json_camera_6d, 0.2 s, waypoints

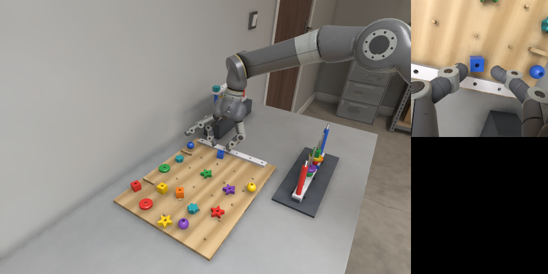R 60 22 966, -19 89 42, -94 -29 20, 33, tips 0 -29 176, 30 125 157, 0 27 178, -30 125 157. Base. Camera 595, 1 -85 -52
{"arm": {"position": [0.060, 0.022, 0.966], "rotation": [-0.299, 0.359, -0.884, -0.935, -0.295, 0.197], "gripper": 0.033, "thumb": [0.000, -0.029, 0.176], "index": [0.030, 0.125, 0.157], "middle": [0.000, 0.027, 0.178], "ring": [-0.030, 0.125, 0.157]}, "base": [0.000, 0.000, 0.000]}

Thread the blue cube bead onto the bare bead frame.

{"arm": {"position": [0.059, 0.021, 0.966], "rotation": [-0.300, 0.360, -0.883, -0.935, -0.297, 0.196], "gripper": 0.033, "thumb": [0.000, -0.029, 0.176], "index": [0.030, 0.125, 0.157], "middle": [0.000, 0.027, 0.178], "ring": [-0.030, 0.125, 0.157]}, "base": [0.000, 0.000, 0.000]}
